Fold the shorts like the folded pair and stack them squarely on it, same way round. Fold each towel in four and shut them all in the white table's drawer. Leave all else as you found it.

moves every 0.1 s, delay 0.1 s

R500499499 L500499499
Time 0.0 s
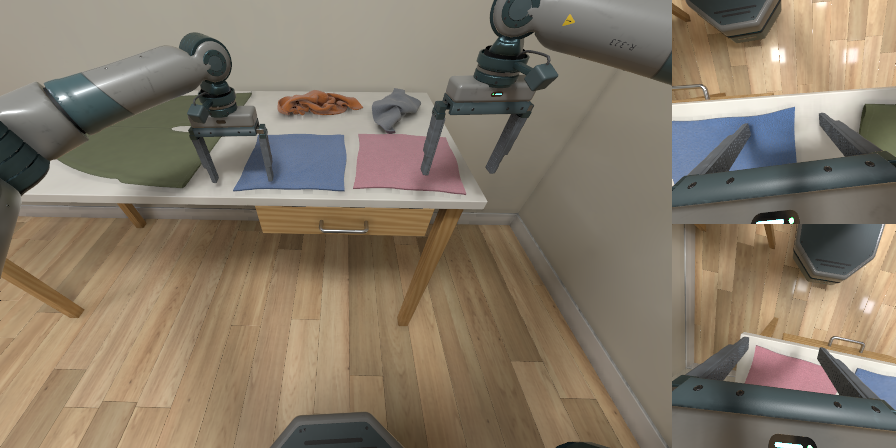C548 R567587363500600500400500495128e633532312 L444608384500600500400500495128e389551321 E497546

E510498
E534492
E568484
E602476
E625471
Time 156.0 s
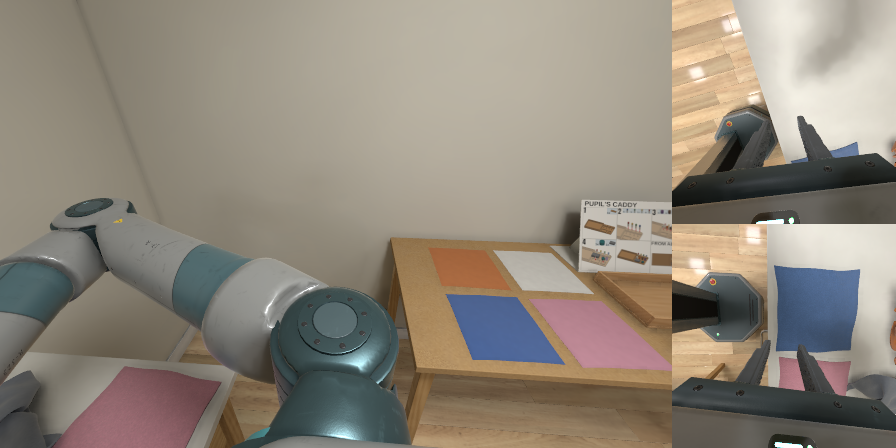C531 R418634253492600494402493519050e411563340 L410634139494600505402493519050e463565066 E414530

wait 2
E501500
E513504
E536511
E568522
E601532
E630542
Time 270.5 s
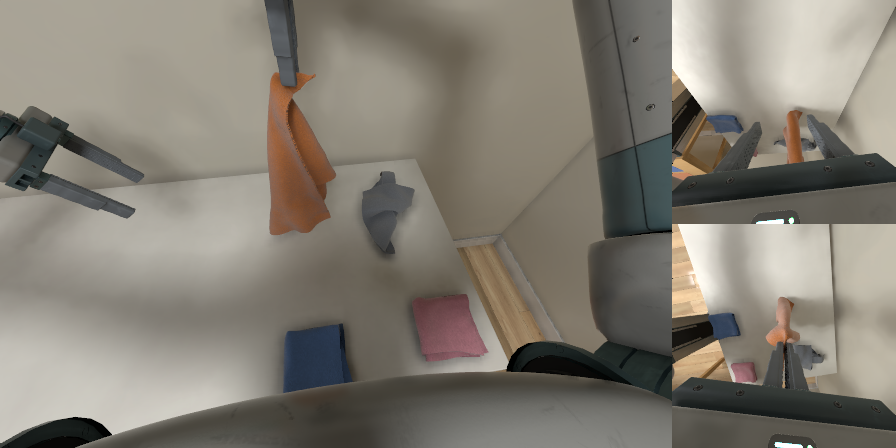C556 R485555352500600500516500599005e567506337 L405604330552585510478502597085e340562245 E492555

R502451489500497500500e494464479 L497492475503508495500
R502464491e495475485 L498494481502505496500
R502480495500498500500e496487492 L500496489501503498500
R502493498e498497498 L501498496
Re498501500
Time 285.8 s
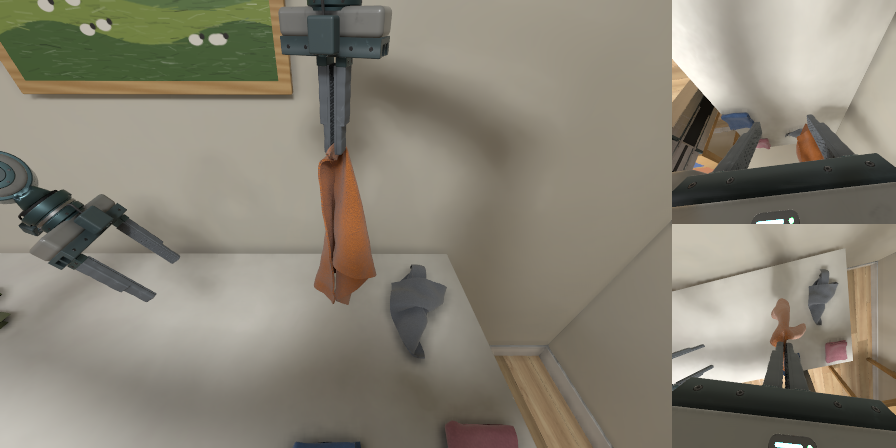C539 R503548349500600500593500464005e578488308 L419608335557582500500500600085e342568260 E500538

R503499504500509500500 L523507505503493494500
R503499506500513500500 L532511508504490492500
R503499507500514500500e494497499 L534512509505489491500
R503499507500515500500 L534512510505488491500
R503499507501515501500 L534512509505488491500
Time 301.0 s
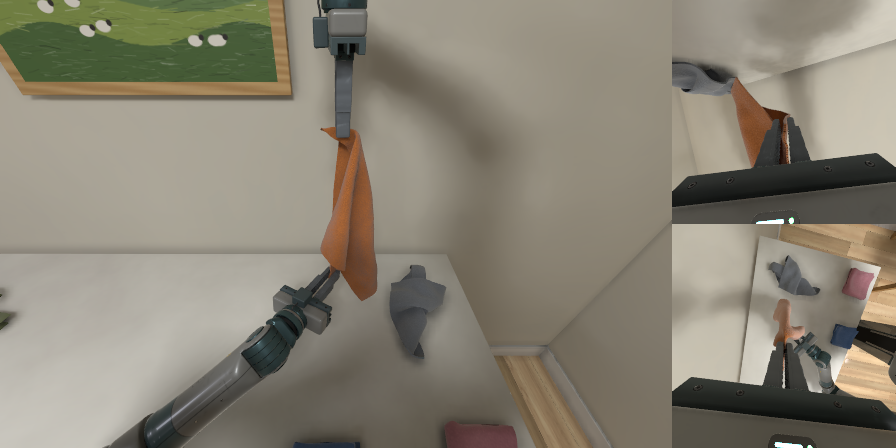C539 R507549368500600500507500400005e567486308 L502642369546517587412500547014e405656264 E500538

hold
L500499499500500500495
hold
hold
hold
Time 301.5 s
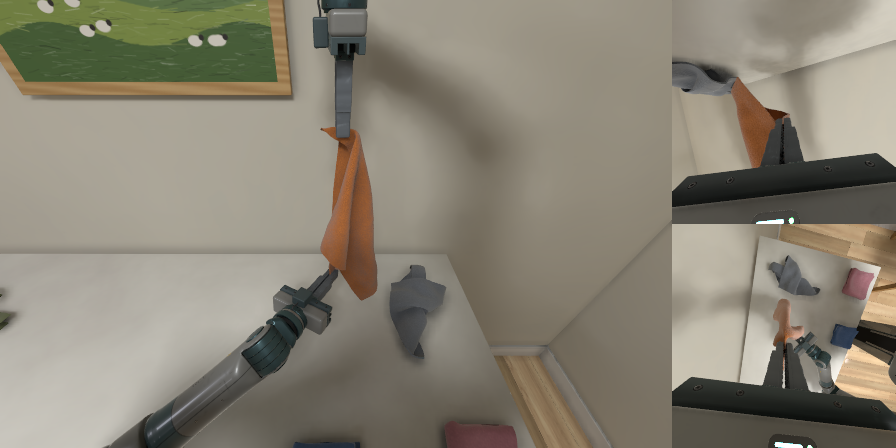C539 R507549368500600500507500400005e567486308 L502642369546517587412500547003e405656264 E500538

hold
hold
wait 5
R501499496500493500500 L490496496498502504500
R501499494500486500500 L479494494497504506500
R502499492500480500500 L469491492495506509500
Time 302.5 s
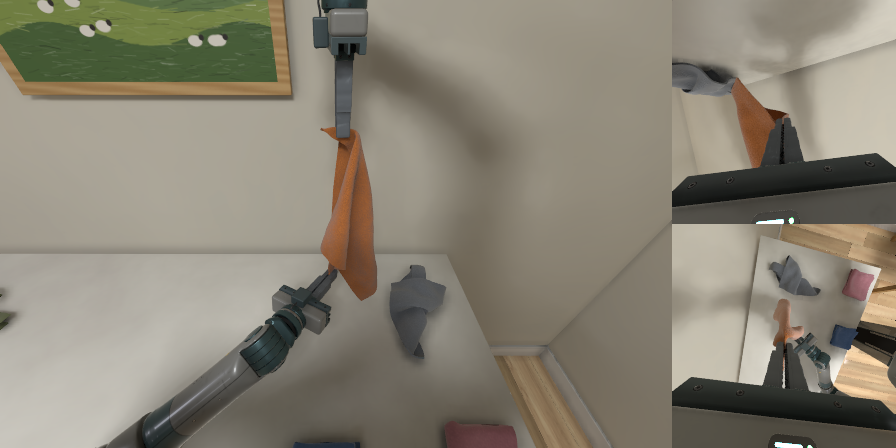C539 R506549368500600500514500401005e567486308 L500641368547520586412498548003e401654265 E500538

R501499491500479500500 L467490491495507509500
R501499490500478500500 L467488491495507509500
R502499490499478500500 L468487491494507509500
R502499490499477500500e505503502 L469486491494507510500
R502498491500477501500 L469485491494507510500
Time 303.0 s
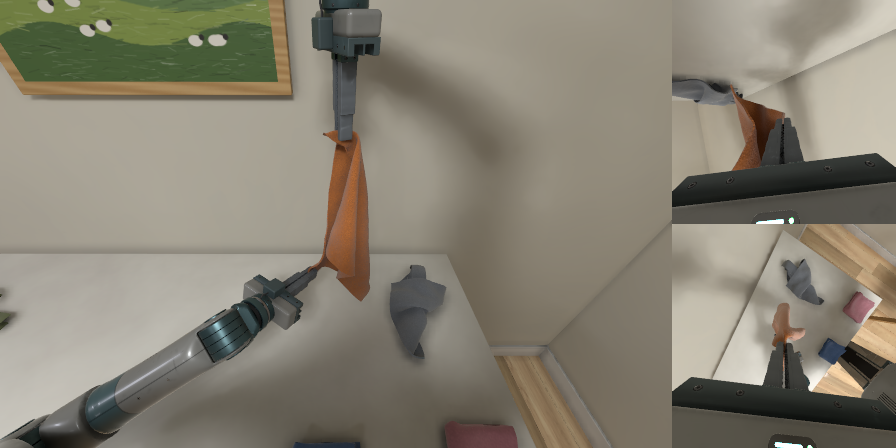C539 R507549365500600500543500410005e571487309 L486637365552532579418492557003e380637272 E500538

R502499491500477501500 L469485492495507510500
R502498491500477500500 L470483491495507509500
R502499491500477500500 L471483491495507509500e463446510
R502499491500477500500 L472482491494506509500
R502500491500477500500 L473481492494506509500
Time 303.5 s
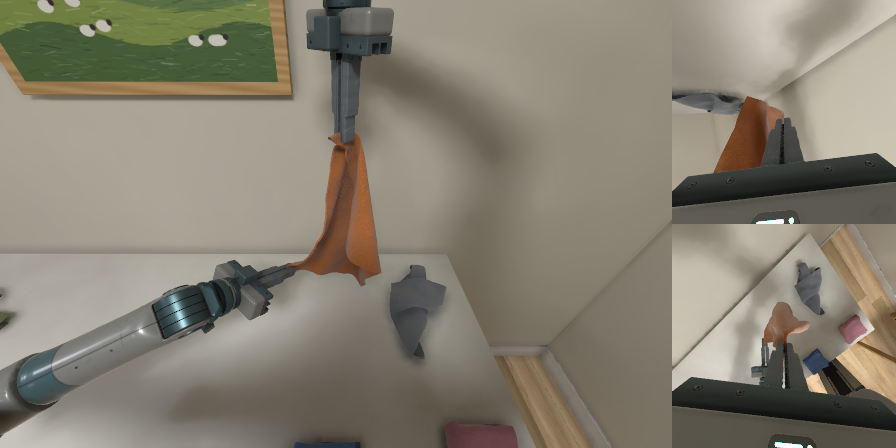C539 R507548361500600500570500428005e574488309 L474630362553545572425486565003e364616276 E500538

R502499491500478500500 L474480491494507509500
R502499491500478500500 L475479491495507510500
R502499491500478500500 L475478491495507510500
R502499491500477500500 L475479491494507510500
R502499491500477500500 L475479492494507509500
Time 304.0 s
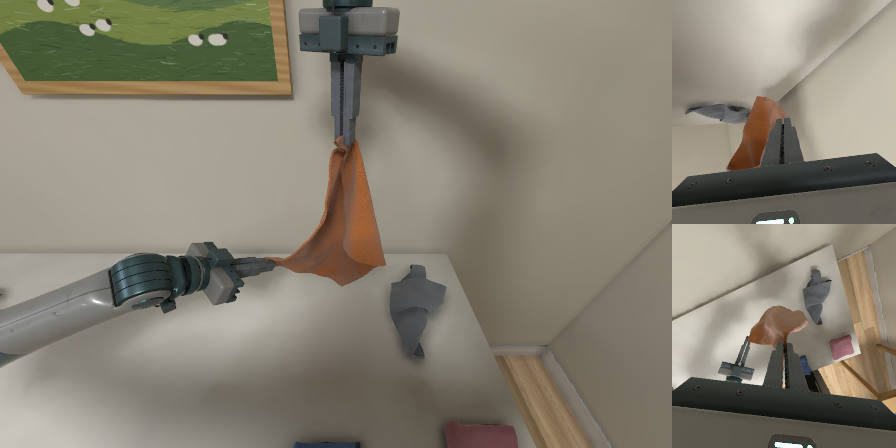C539 R507548358500600500589500453005e577490310 L463622359553557563433482572003e354597276 E500538

R502499491500477500500 L474480492494507509500
R502499491500477500500 L475480491495507509500
R502499491500478500500 L476479491495507509500
R502499491500478501500 L477478491495507509500
R502501490500478501500 L477479491494507510500
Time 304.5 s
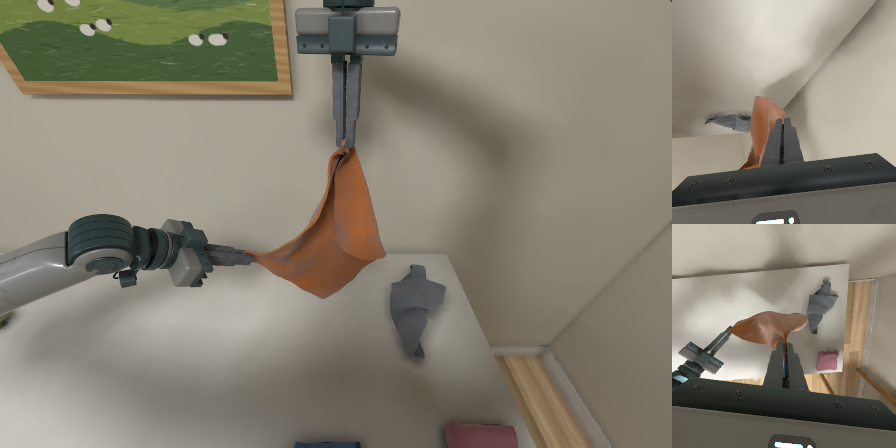C539 R508548355500600500599500484005e580492311 L452614356550568553443480580003e349583274 E500538

R502503491500477500500 L478481491494507510500
R502507491500477500500e504506505 L479483490494507510500
R502510491500477500500 L479486491495507509500
R502513491500478500500 L480488491495507509500
R502516491500477500500 L480490491495507509500
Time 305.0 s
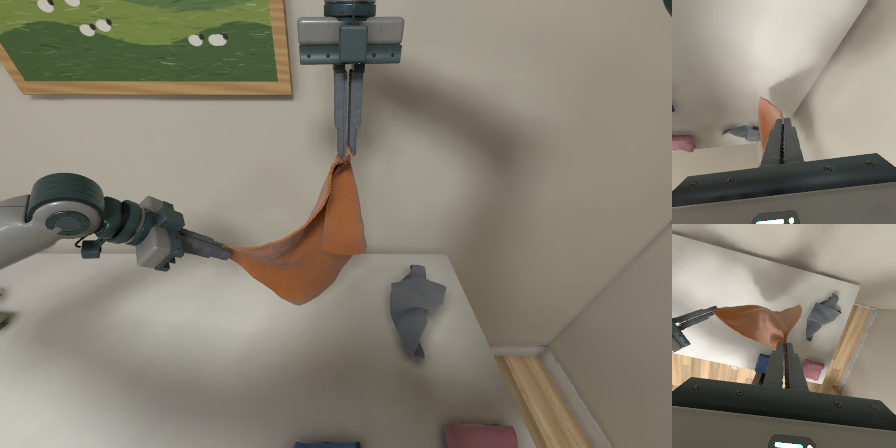C539 R508552352500600500599500516005e583494313 L443608352545578542454480586003e347576273 E500538

R502519491500478500500 L482492491494506509500
R502522491500477500500 L482494491494506510500
R502523491500478501500 L483496492494506510500
R502524491500477501500 L484497491495507510500
R502526491500477501500 L485498491495507509500
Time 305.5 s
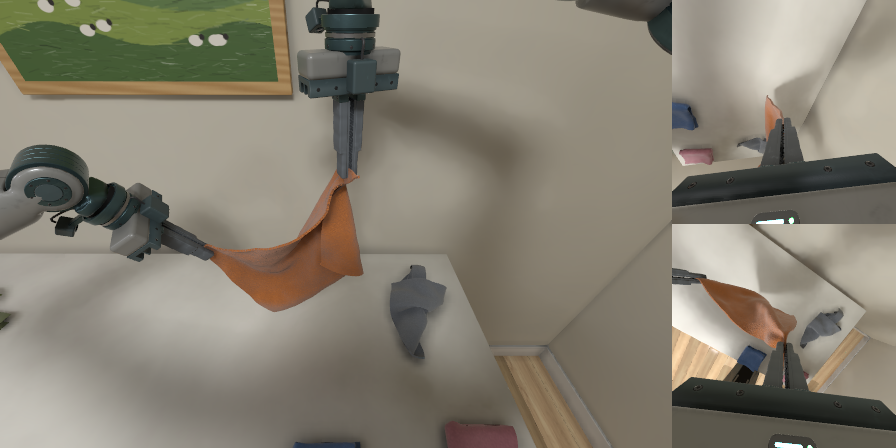C539 R508561349500600500589500546005e587500316 L435606349538587532464482592003e347573275 E500538

R502527491500477500500 L486499491495507509500
R502528491500478500500 L486499491494507509500
R501528491500478500500 L487498491494507510500
R502529491500478500500 L488497491494506510500
R502528491500477500500 L489496491494506510500
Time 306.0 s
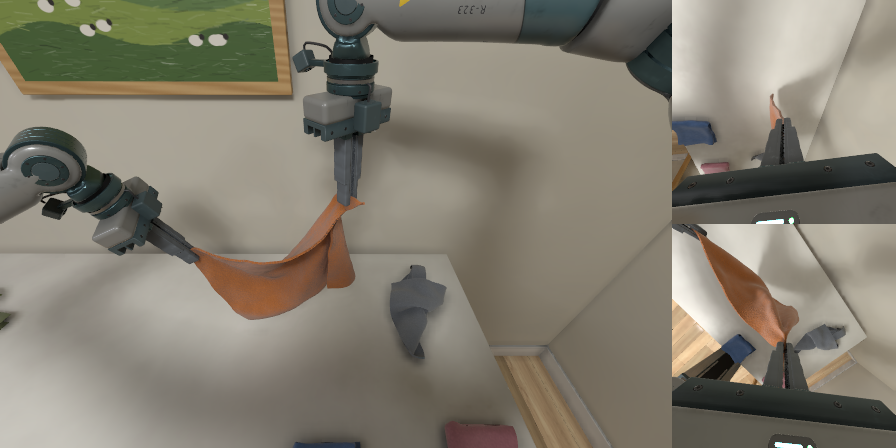C539 R508573346500600500570500571005e590508320 L429606346529593522476485596003e349571279 E500538

R502527491500477500500e503518509 L491495491495506509500
R501526491500477500500e503518509 L491494491495507509500
R501525491500478500500e503517508 L492492491495507509500
R502523491500478500500e503517508 L493491491494507510500
R502521491500477500500 L495488491494507510500
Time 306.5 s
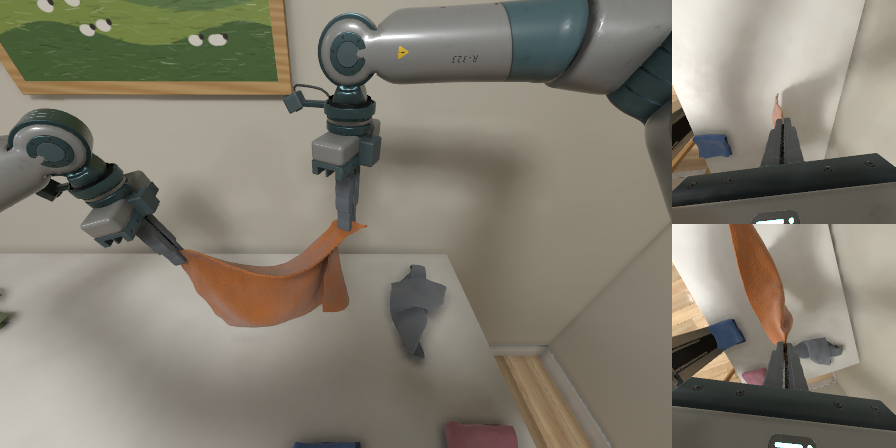C539 R509584343501600500544500590005e592514324 L425603343518598513486490599003e352568284 E500538

R502518491500477501500 L496486491494507510500e511486519
R502516491500477501500 L497482491495507509500e511481518
R502513491500478500500e503511504 L498478491495506509500e510475517
R502510490500477500500e501515505 L499475491494506509500e511472517
R501505491500479500500e500511504 L499473491494506509500e512469516
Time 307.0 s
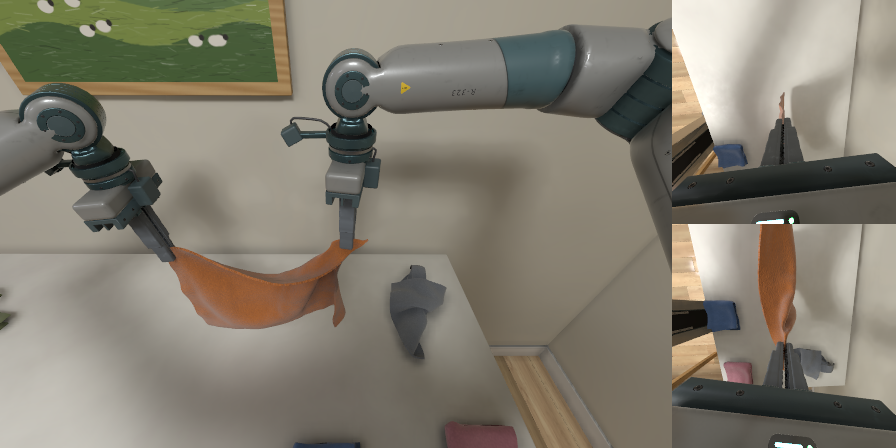C539 R509591340500600500513500599005e593519326 L423596339506600504496497600003e355560291 E500538

R501503493500484500500 L500479493496505507500
hold
hold
hold
hold
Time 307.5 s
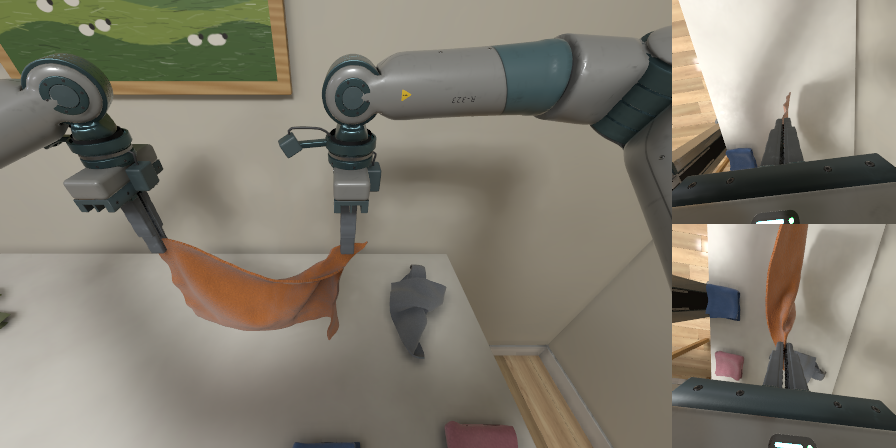C539 R509591338500600500500500600005e593521326 L422591338500600500500500600003e357554293 E500538

hold
R502499499
hold
L502499499
hold
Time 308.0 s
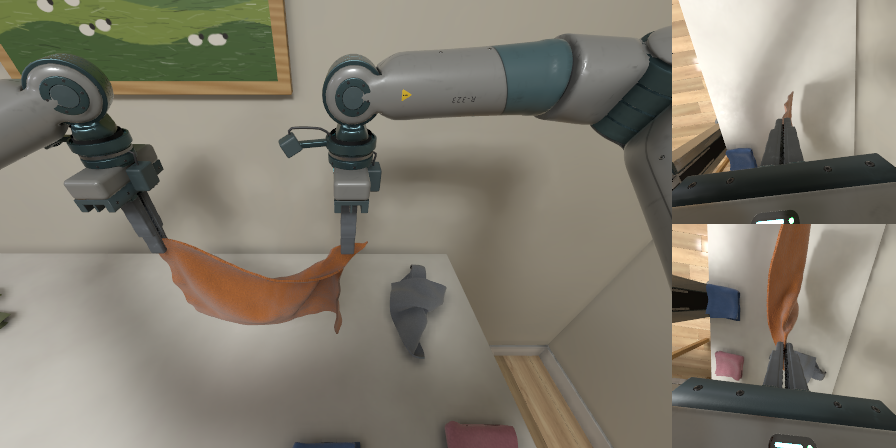C539 R509591338500600500500500600005e593521326 L423591338500600500500500600003e357554293 E500538

hold
hold
hold
hold
hold
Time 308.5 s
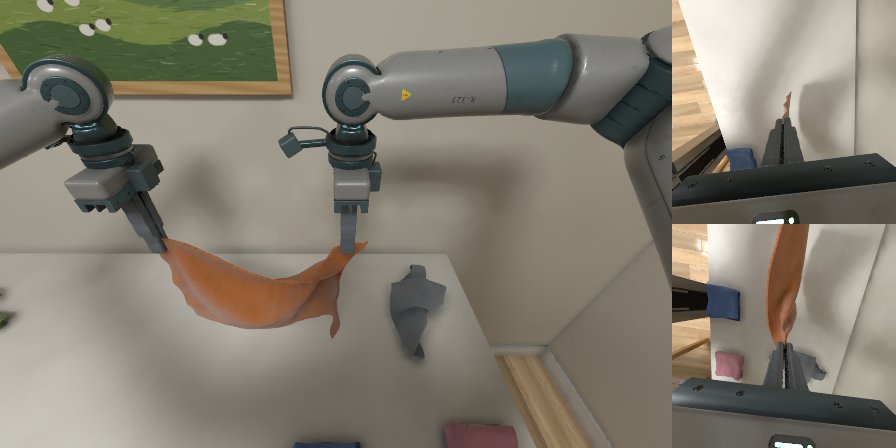C539 R509591338500600500500500600005e593521326 L423591338500600500500500600003e358554293 E500538

hold
hold
hold
hold
hold
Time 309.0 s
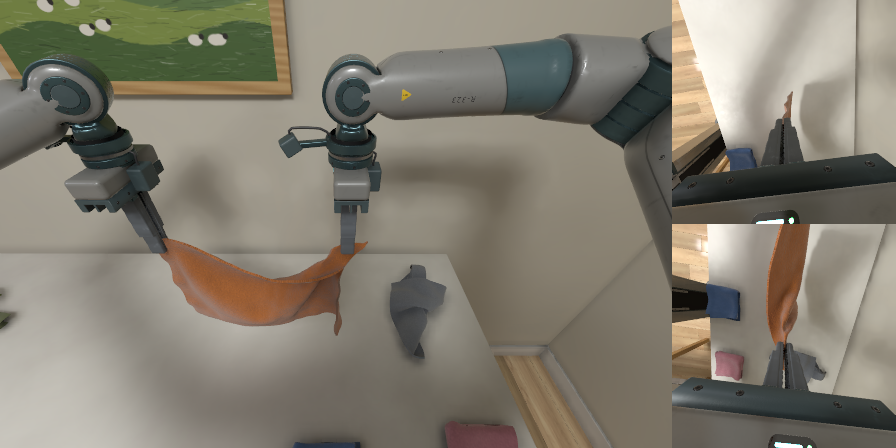C539 R509591338500600500500500600005e593521326 L423591338500600500500500600003e358554293 E500538

hold
hold
hold
hold
hold
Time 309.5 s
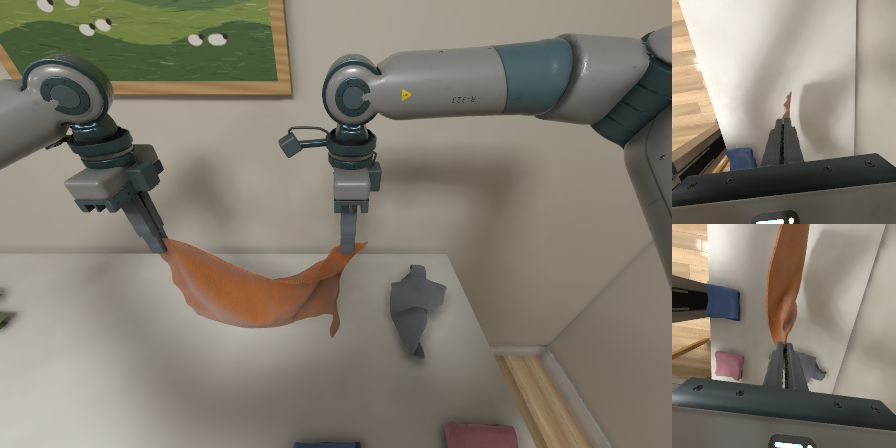C539 R509591338500600500500500600005e593521326 L423591338500600500500500600003e358554293 E500538

hold
hold
hold
hold
hold
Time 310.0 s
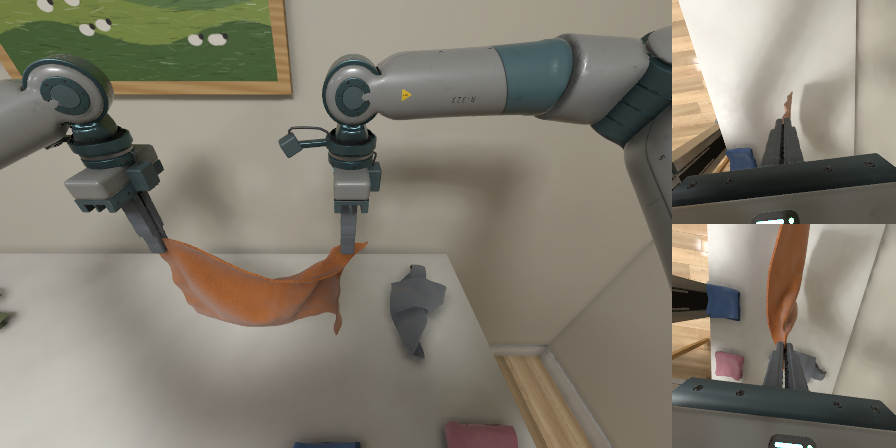C539 R509591338500600500500500600005e593521326 L423591338500600500500500600003e358554293 E500538

hold
hold
hold
E500505
E500524
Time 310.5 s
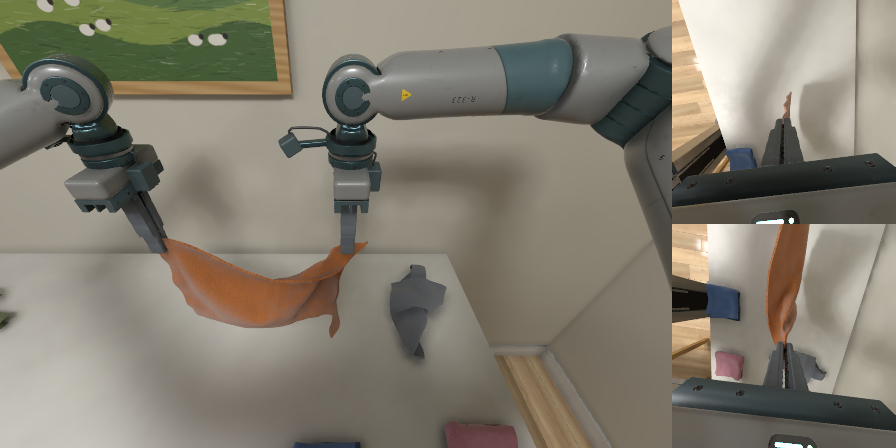C540 R509591338500600500500500600005e593521326 L423591338500600500500500600003e358554293 E500538

E500549
E500567
E500564
hold
hold
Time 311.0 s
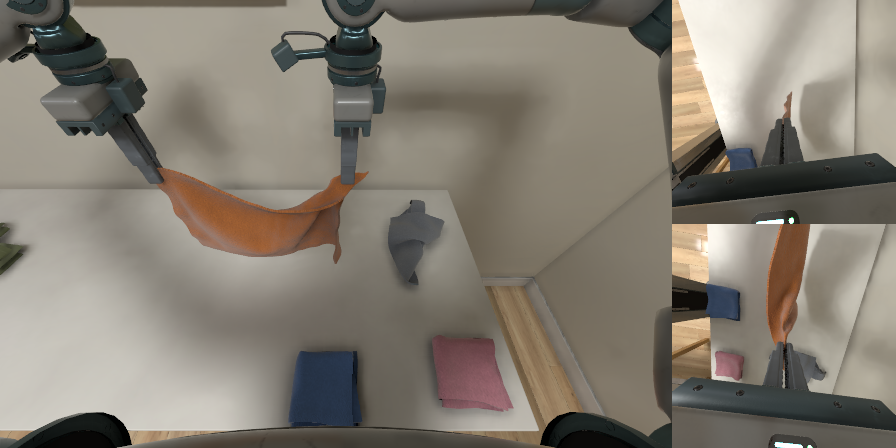C555 R509586340500600500500500600005e593515328 L422586340500600500500500600003e357548295 E500554

hold
hold
hold
hold
hold
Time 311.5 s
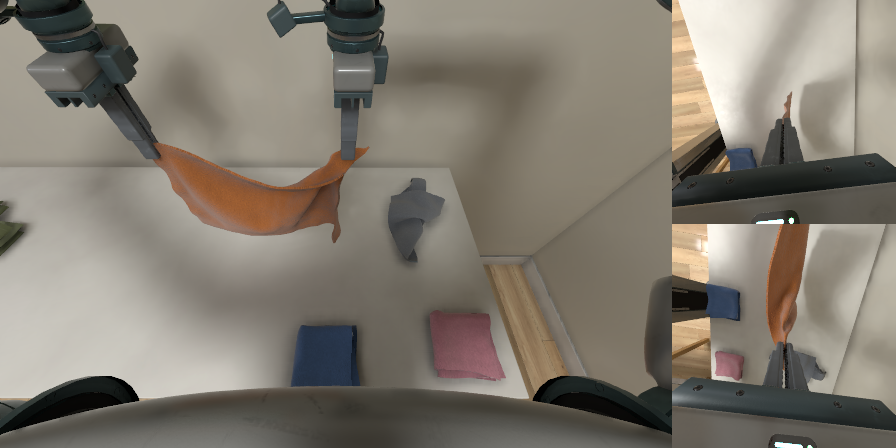C556 R509585340500600500500500600005e593515329 L422585340500600500500500600003e357548295 E500555

hold
hold
hold
hold
hold
hold
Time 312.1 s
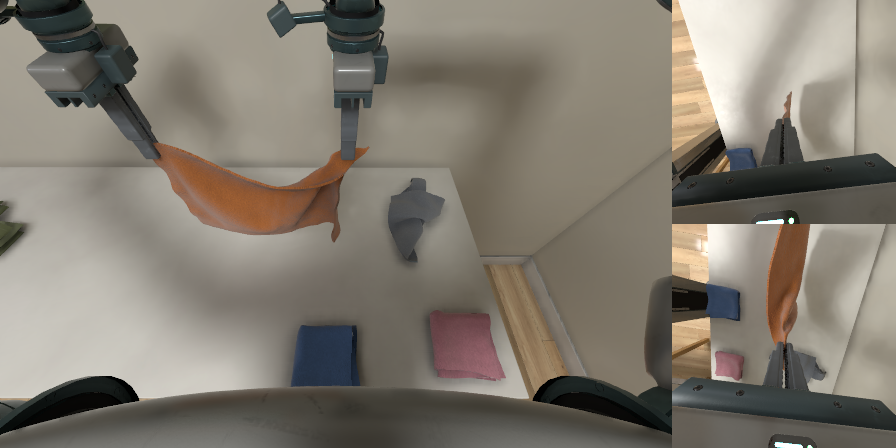C556 R509585340500600500500500600005e593515329 L422585340500600500500500600003e357548295 E500555

hold
R502502488 L500502488e494497492
R502506478 L498505477e490492484
R502508468 L497508468
R502509465 L496509464
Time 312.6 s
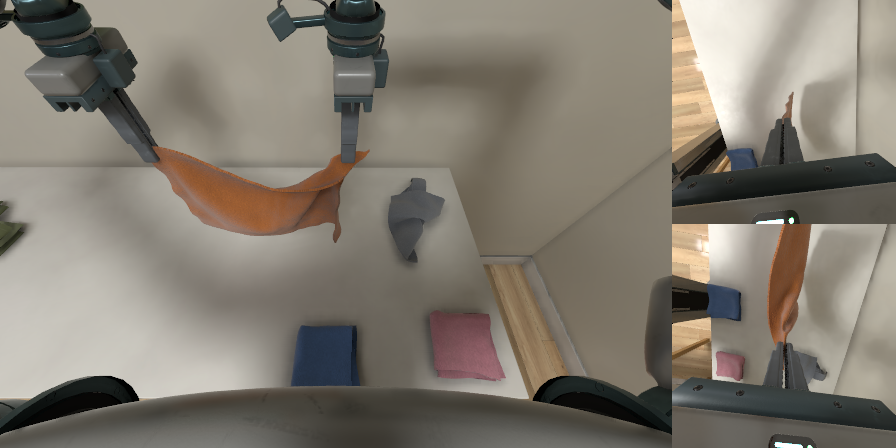C556 R509586336500600500500500600005e593515328 L422586336499600500500500600003e355546290 E500555

R502509465 L496509464499500499500
R503510466 L496509466
R503510467 L496510467
R503510466 L497510466
R503510465 L497510465
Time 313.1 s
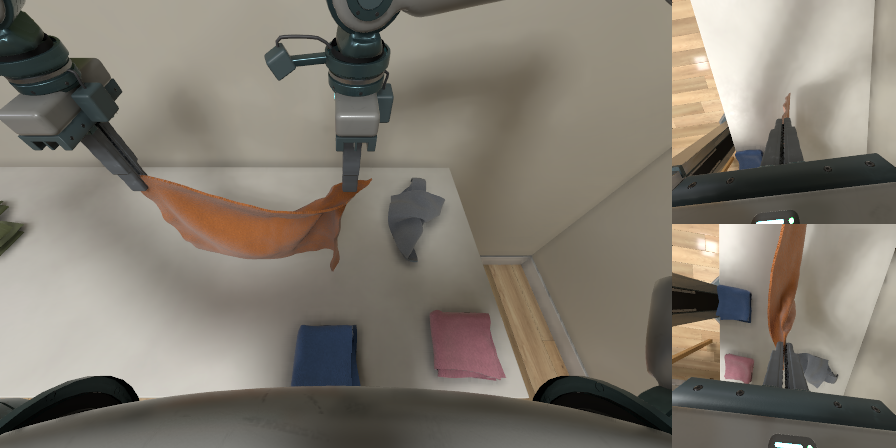C556 R509590323500600501500499600005e594514328 L420591322500600500500500600003e349548281 E500555

R503509467e497498501 L497508467
R502506476e497499501 L498506476
Re499498500
R501501495 L500500495
L501499499
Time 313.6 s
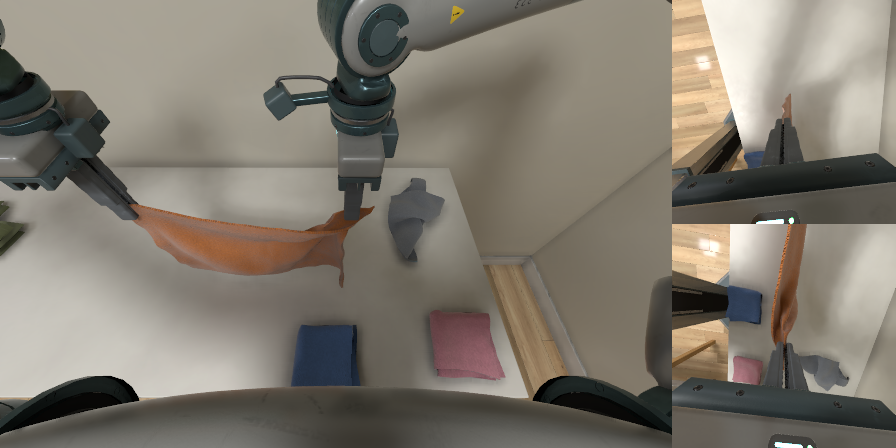C556 R510594313500600500500500600005e593513329 L419594313500600500500500600003e346549276 E500555

hold
hold
R501499498
hold
L501498498
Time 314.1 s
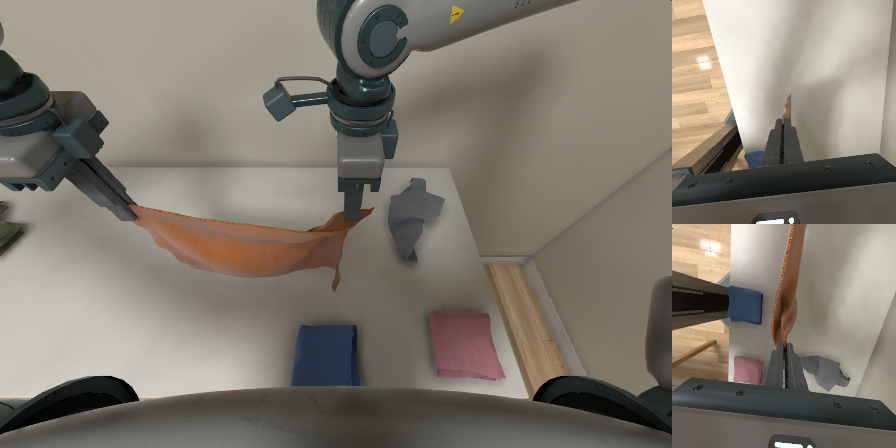C556 R510594313500600500500500600005e592513328 L419594313500600500500500600003e346549275 E500555

R500499499
hold
hold
hold
hold
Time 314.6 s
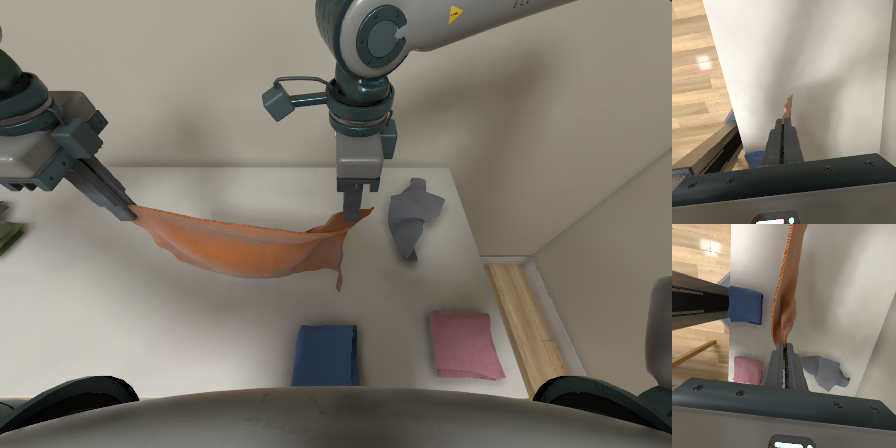C556 R510594313500600500500500600005e592513328 L418594312500600500500500600003e346549275 E500555

hold
hold
hold
hold
hold
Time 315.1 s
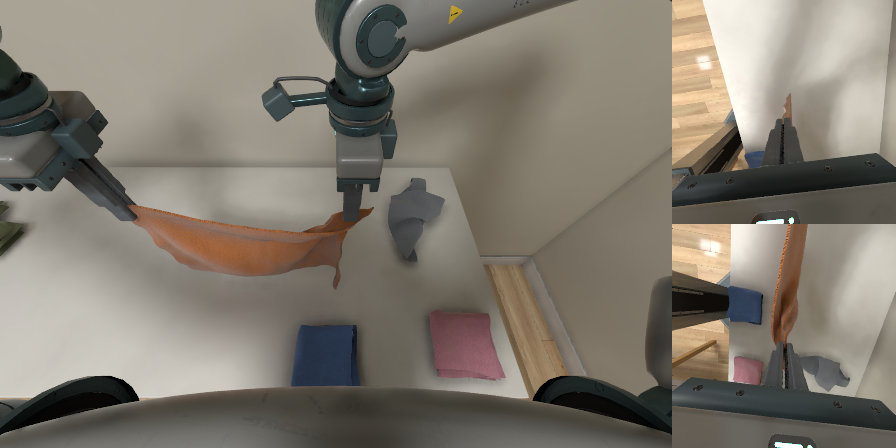C556 R510594313500600500500500600005e592513328 L418594312500600500500500600003e346549275 E500555

hold
hold
hold
hold
hold
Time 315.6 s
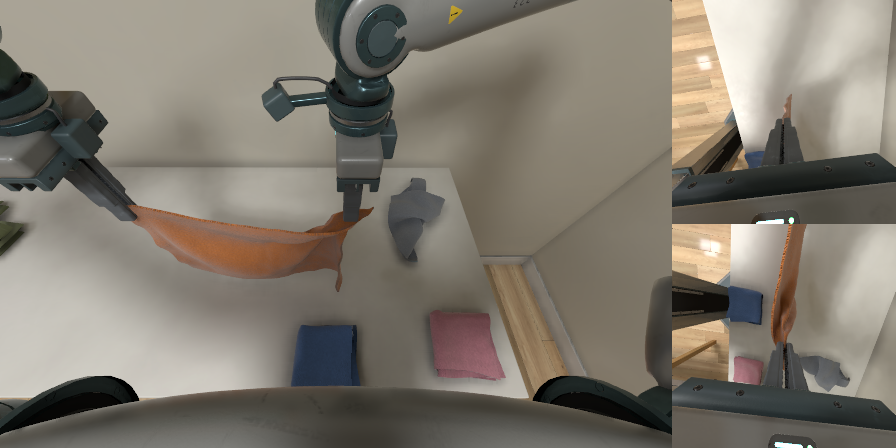C556 R510594313500600500500500600005e592513328 L418594312500600500500500600003e346549275 E500555

hold
hold
hold
hold
hold
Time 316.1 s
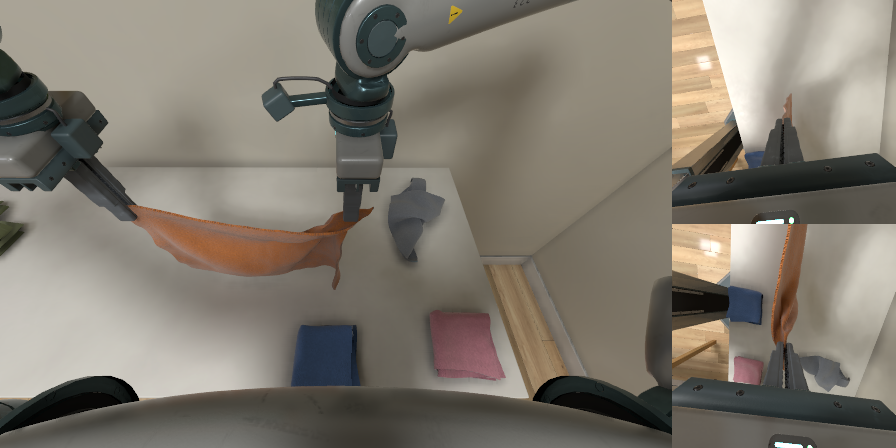C556 R510594313500600500500500600005e592513328 L419594312500600500500500600003e346549275 E500555

hold
hold
hold
hold
hold
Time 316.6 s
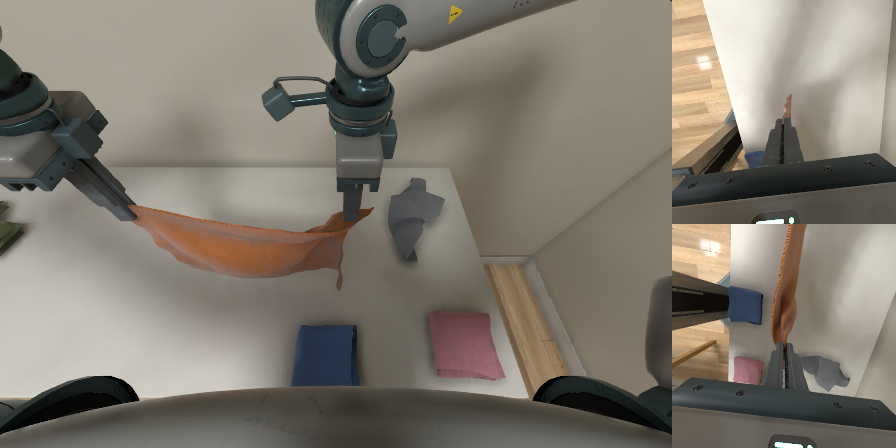C556 R510594313500600500500500600005e592513328 L418594312500600500500500600003e346549275 E500555

hold
hold
hold
hold
hold
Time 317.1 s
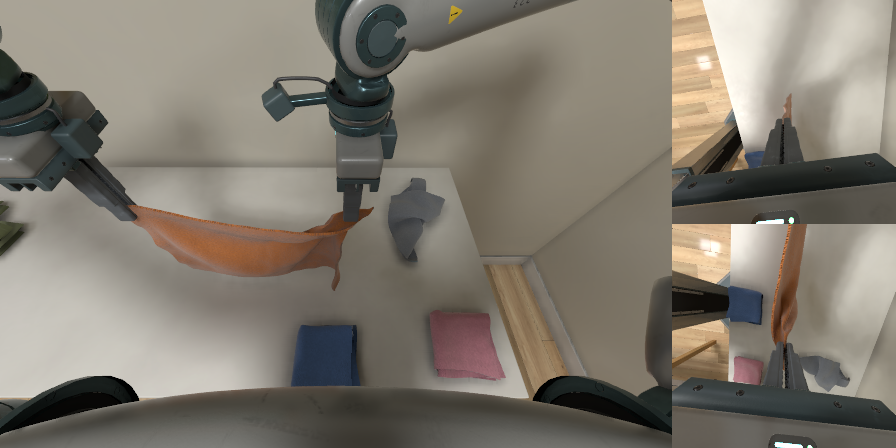C556 R510594313500600500500500600005e592513328 L418594312500600500500500600003e346549275 E500555

hold
hold
hold
hold
hold
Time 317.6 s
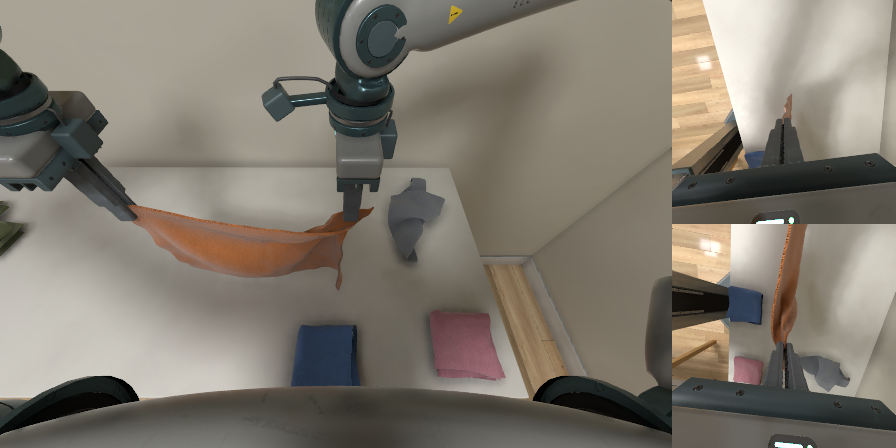C556 R510594313500600500500500600005e592513328 L418594312500600500500500600003e346549275 E500555

hold
R501514499 L500513499
R500527500 L499527500
R498538502 L498537502
R495537504 L495537504
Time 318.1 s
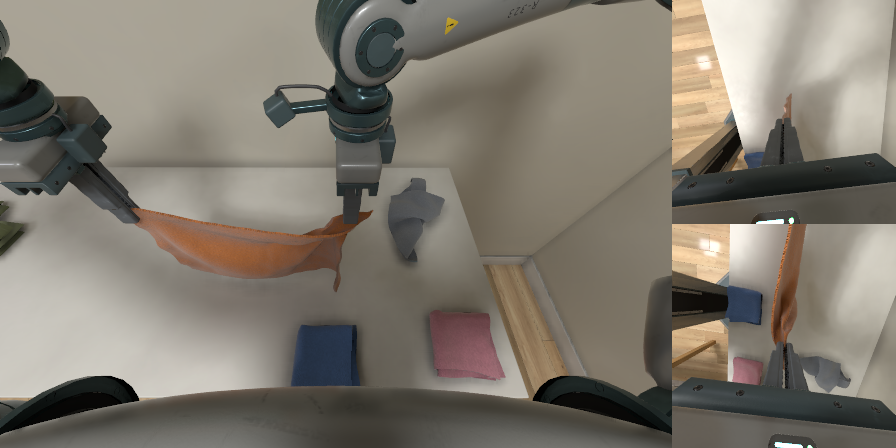C556 R509599313500600500499500600005e591517331 L418599313500600499500501600003e345552274 E500555

R489534507 L489533507
R483530511500499501500 L483529511
R478527515 L478527515
R477525519e477519510 L476525518
R479525522 L479524522
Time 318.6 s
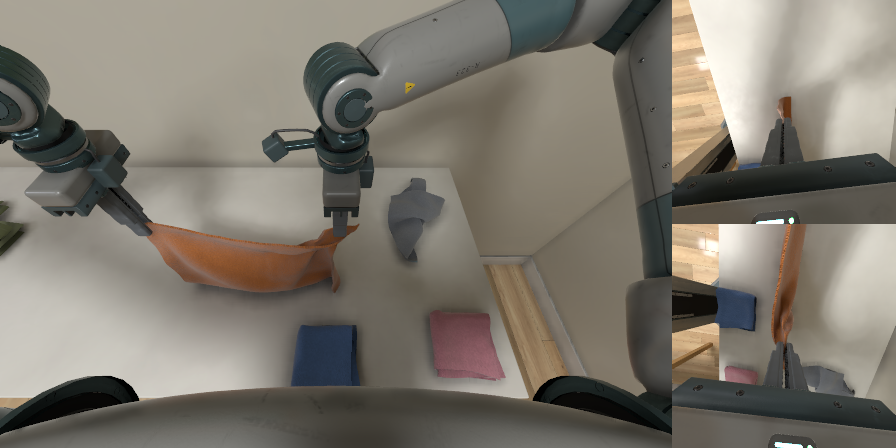C556 R503612318500600499499501600005e583527335 L412612317501600499500501600003e343557268 E500555

R483524525 L482524525
R487524528 L487524528
R490522530 L490521529e504505511
R494515522 L494515522
hold
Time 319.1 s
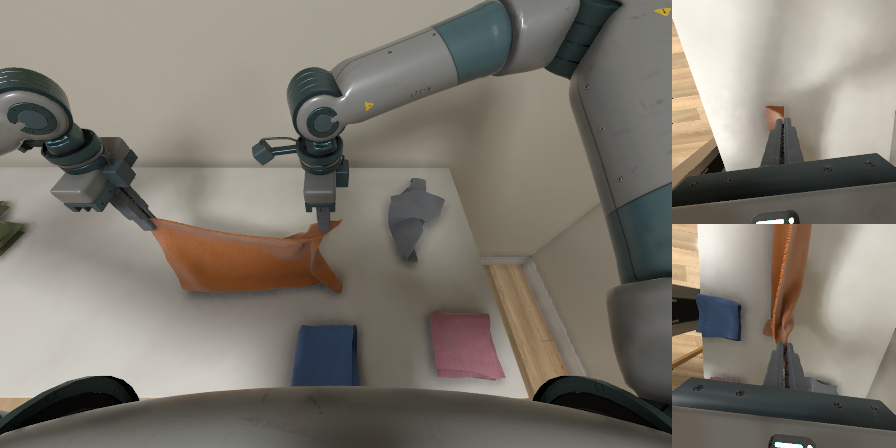C556 R497623329500600499499501600005e578535338 L405623328500600499500501600003e344560270 E500555

R500501503
hold
hold
hold
hold
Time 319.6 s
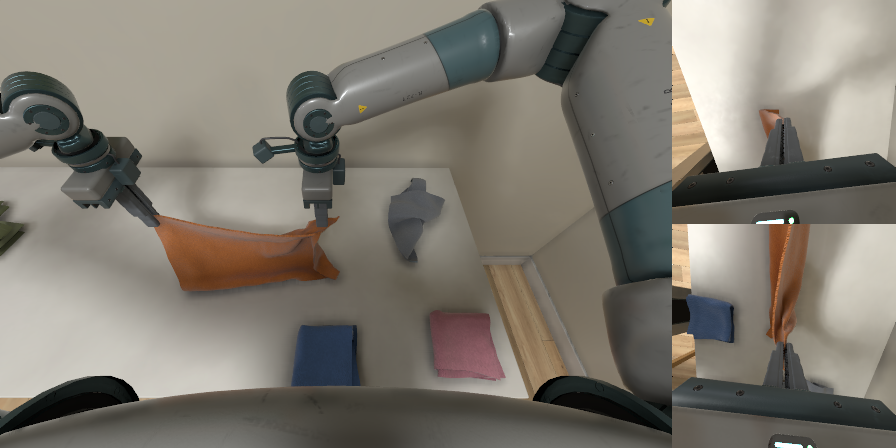C556 R496624331500600500499500600005e578535338 L405624330500600500500500600003e344560270 E500555

hold
R501499500 L502499500
hold
hold
hold
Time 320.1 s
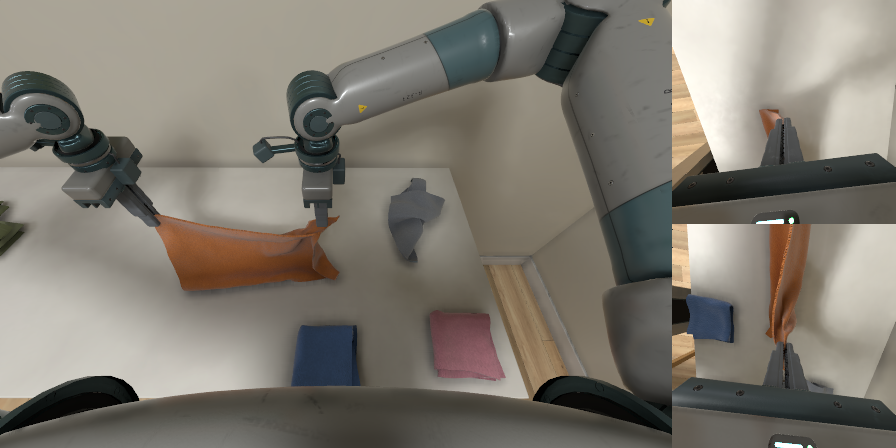C556 R496624331500600500499500600005e578535338 L405624330500600500500500600003e344560271 E500555

hold
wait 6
R499485504498504499500 L499484504499500500500
R497472509496509499500 L497471509498500500500
R495461515495512498500 L495460515497500500500
R494460517494513498500 L494459517497500500500
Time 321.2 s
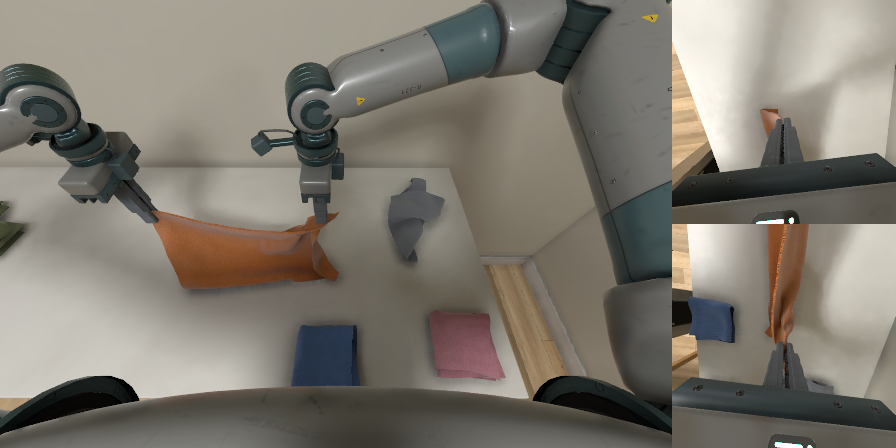C556 R495619333501600497505503600005e578532337 L404619332501600499499501600003e345558273 E500555

R493462519494513498500 L494461519497500501500
R493465520494514498500 L493464521497500501500
R492469521494514498500 L492469522496500501500
R492473523495514498500 L492473524496500500500
R491477526495514497500 L491477526497500500500
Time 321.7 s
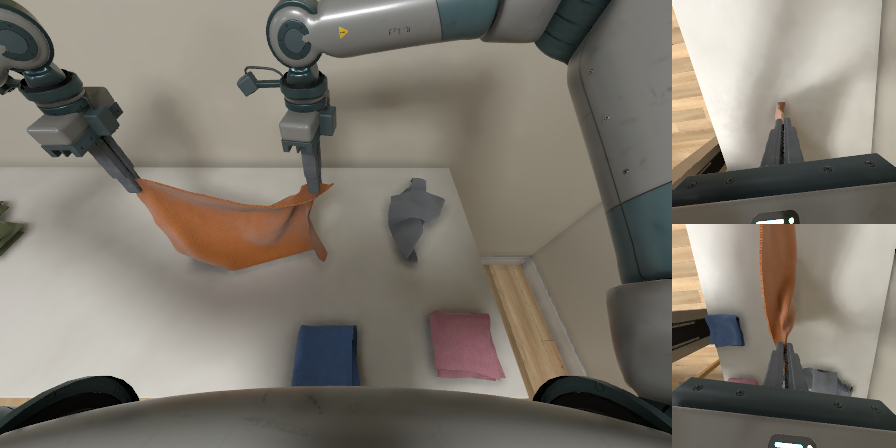C556 R492605341503599488524511597005e574527337 L401604341500600494499506600003e349554281 E500555

R490479528495514497500 L490479527497501500500e514489524
R489481529494514498500 L489481530497500501500e514485523
R489482531495514498500 L489482531497500501500e516476524
R489484533495514498500 L488483534497500501500e518475525
R488485536495514498500 L488484536497500501500e520475526
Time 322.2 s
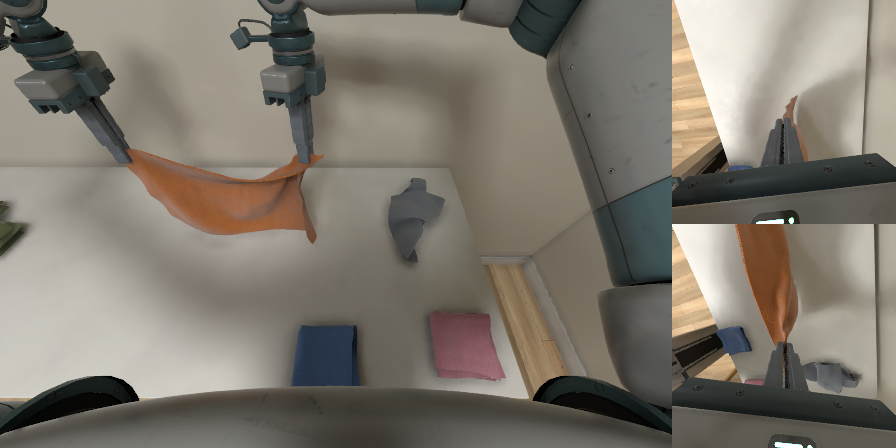C556 R487596354503598480543517589005e564526337 L396597353500599488499512599003e355547290 E500555

R487487538495514498500 L486486538497500500500e522478527
R486489539495514498500 L486488539e525478530
R487492539495513498500 L486491539498500501500e527479529
R487494537496512498500 L487493537498500501500e529483530
R490497529497510498500 L489495529e525492527
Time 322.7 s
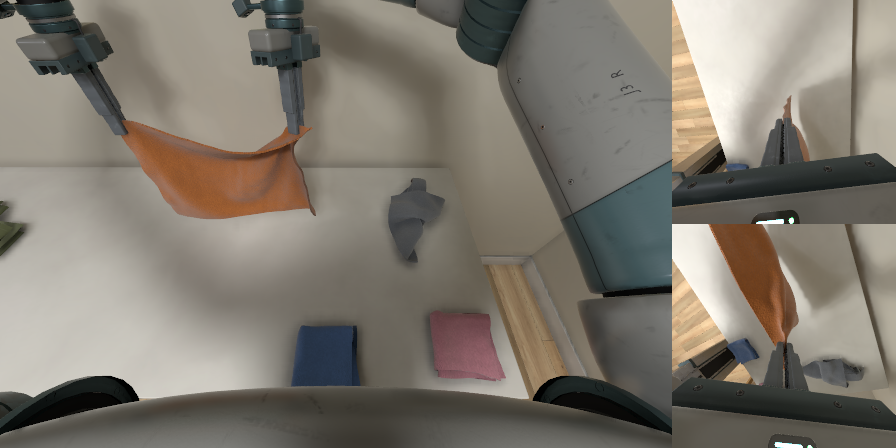C556 R481592370501596471559523577005e546530336 L390592369501599484499516599003e364538301 E500555

R495498517 L494497518e517497518
hold
hold
hold
R502499498500501500500
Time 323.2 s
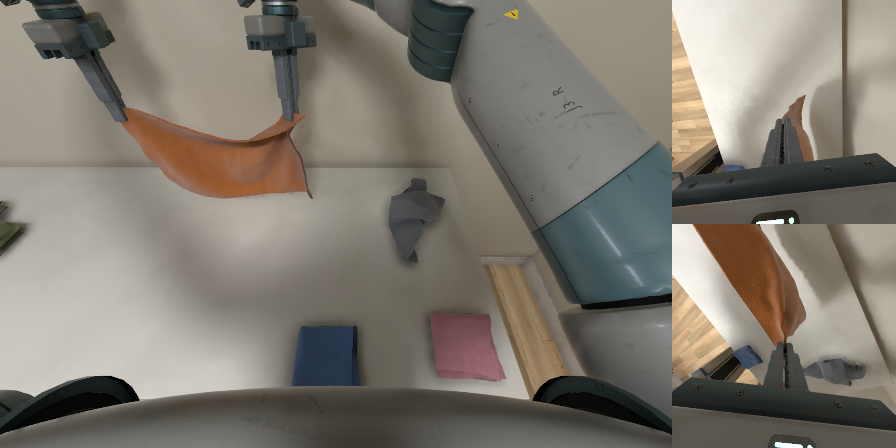C556 R479591376501595469565523573005e538532334 L388591375500599483499517599003e367537304 E500555

L501499499
hold
hold
hold
hold
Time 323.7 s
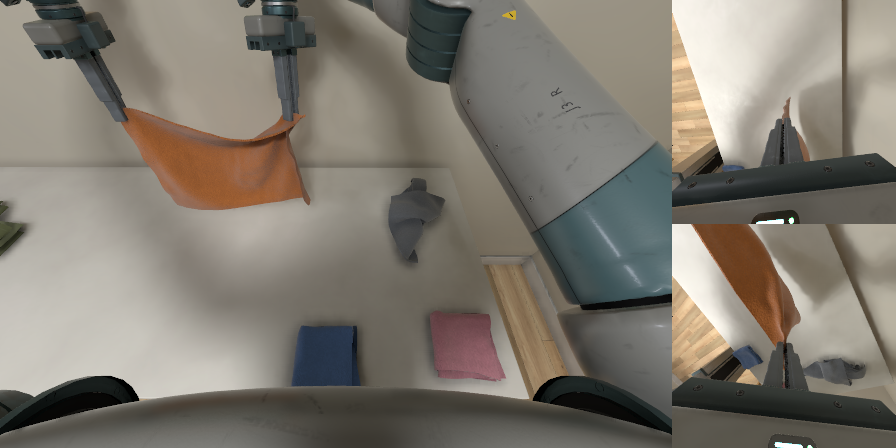C556 R479592376501595469565523572005e538532334 L388592375500599483499517599003e367537304 E500555

hold
hold
hold
hold
R502499497500501500500
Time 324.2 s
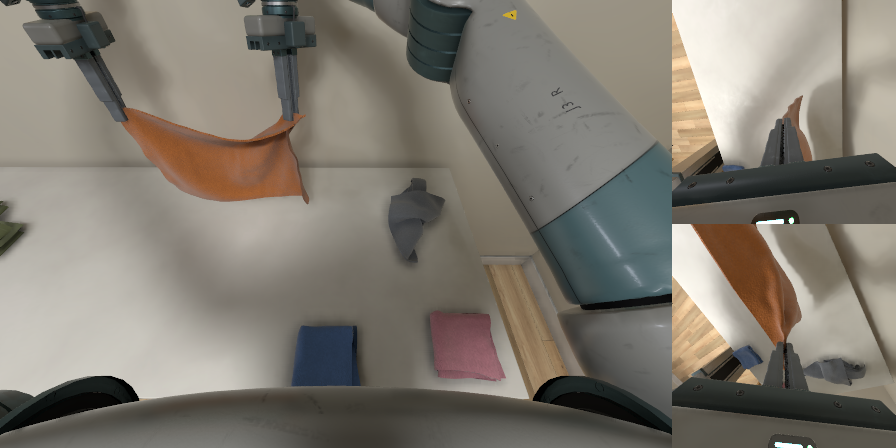C556 R479591376501595469565523572005e537532334 L388591375500599483499517599003e367537304 E500555

hold
hold
R502499498
hold
hold
